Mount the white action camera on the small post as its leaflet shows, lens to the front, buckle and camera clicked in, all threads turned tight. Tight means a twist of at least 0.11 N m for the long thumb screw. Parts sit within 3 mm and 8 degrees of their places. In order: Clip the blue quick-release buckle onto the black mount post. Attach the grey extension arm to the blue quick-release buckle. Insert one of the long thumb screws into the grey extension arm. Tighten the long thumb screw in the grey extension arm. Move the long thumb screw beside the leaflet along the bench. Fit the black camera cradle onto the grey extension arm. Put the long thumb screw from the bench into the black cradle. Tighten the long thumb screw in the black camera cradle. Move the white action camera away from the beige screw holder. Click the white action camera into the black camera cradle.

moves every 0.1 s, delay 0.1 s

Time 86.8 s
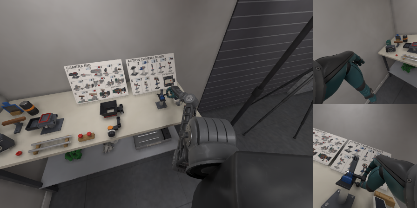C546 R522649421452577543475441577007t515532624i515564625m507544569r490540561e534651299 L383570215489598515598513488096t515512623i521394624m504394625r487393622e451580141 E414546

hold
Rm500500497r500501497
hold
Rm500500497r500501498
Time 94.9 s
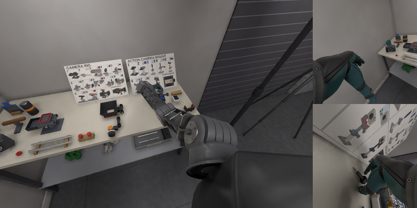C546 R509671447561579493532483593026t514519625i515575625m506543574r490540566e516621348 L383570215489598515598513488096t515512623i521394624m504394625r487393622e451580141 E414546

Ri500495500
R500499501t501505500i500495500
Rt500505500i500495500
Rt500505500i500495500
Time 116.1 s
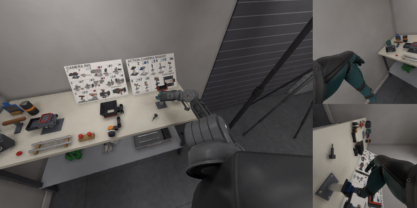C546 R510640401477563574403488480037t516512625i515585626m506544574r490540566e586634297 L383570215489598515598513488096t515512623i521394624m504394625r487393622e451580141 E414546

R488525493470516500500t500502500i500495500e487506518
R488525493471517501500t500502500i500497500e485507516
R489524493470517502500t500498500e484507516
R489523495470517502500t500505499i500493499m500500499
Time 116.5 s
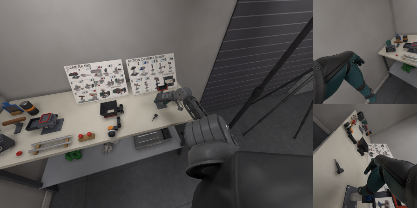C546 R506651397489589545401485507029t515516625i515576626m506544574r490540566e582636304 L383570215489598515598513488096t515512623i521394624m504394625r487393622e451580141 E414546

R488521496469514502500t500501500i500499500m499500500
R488519496469512502500
R490515498471508502500m500500501
R491512499476506502500
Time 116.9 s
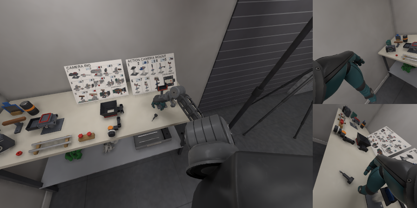C546 R502661393493600505406491532026t516518624i515574626m506544574r490540566e575637313 L383570215488598515598513488096t515512623i521394624m504394625r487393622e451580141 E414546

R493508499482504502500
R495506499488502501500
R498503499493501501500
hold
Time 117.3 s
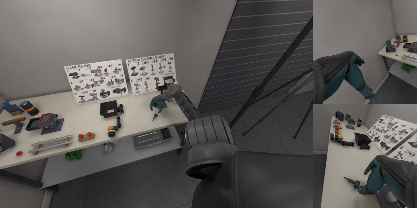C546 R499664392490597479408499539027t515518625i515575626m506544574r490540566e570637320 L383570215489598515598513488096t515512623i521394624m504394625r487393622e451580141 E414546

R501500500500500500500
hold
R500500500
hold
hold
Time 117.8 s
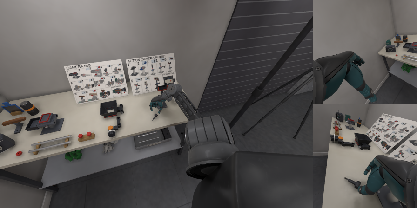C546 R499665392490597476408500539027t515518625i515575626m506544574r490540566e570637320 L383570215489598515598513488096t515512623i521394624m504394625r487393622e451580141 E414546

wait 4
R504506495500507500500
R507512491500512500500
R506517489499510500500
R501516494500505500500
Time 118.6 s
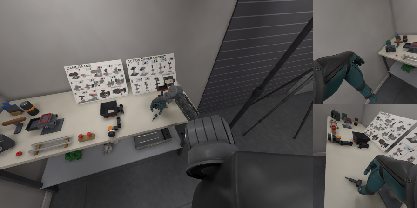C546 R500667390488597477412500547027t515518625i515575626m506544575r490540566e571639315 L383570215489598515598513488096t515512623i521394624m504394625r487393622e451580140 E414546

R498511499
R499507499
hold
hold
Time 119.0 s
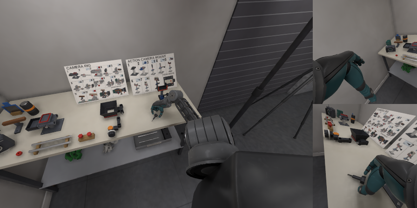C546 R500672388487597478414500550027t515518625i515575626m506544575r490540566e571640311 L383570215489598515598513488096t515512623i521394624m504394625r487393622e451580141 E414546

hold
R500500499t500506500i500494500
R501500497
Rt500506500i500494500
